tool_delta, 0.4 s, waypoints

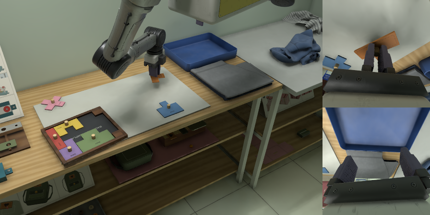R 226 614 1527, 0 100 0, 71 0 70, 94. L -24 751 1254, 0 100 0, 48 0 88, 12. Base. Camera 826, 0 60 80, 100 -1 0

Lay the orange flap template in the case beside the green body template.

R500500500 L503421501500499570488 B500500500
